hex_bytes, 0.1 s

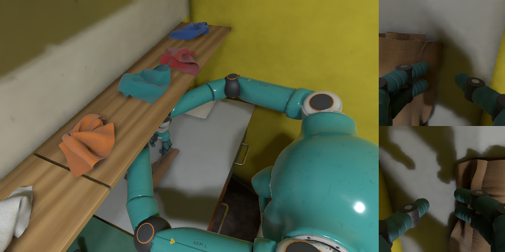R -201 784 648, -25 96 10, 87 27 -41, 29, tips 0 -24 145, 12 22 147, -12 23 146. L -268 781 503, -25 96 11, -87 -27 40, 30, tips 0 24 145, 12 -22 146, -12 -23 146. Base. Camera 1659, -5 71 70, 100 7 0

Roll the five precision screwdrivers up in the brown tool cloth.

8028107E38168077FBC438008008008008008008008008008007F07E77E580B803C2F800800800800800800800800800800800800
